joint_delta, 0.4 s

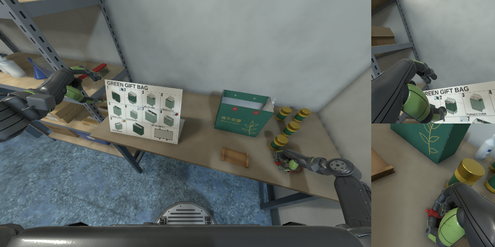R joints -19 41 30 92 76 -67 -26, 345 -464 776, -4 31 -95, 100 10 -1, 2, tips 18 34 106, 19 58 108, 6 44 67, -10 40 60, -21 40 54. L joints 58 99 -52 140 28 -34 94, 448 293 1154, 64 -33 -70, -77 -17 -62, 58, tips 15 -10 124, 24 -83 126, 6 -83 125, -10 -41 66, -22 -39 59. Torso joints 427. Base. Head 0 50. Camera 97 0 1392, 64 0 -77, 0 -100 0

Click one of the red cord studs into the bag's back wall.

R495500504531486499540498t500502498i501495497m500500497r500501498l500501497 Lt500500501i500501499m500501500r500500499l500500500 E500500
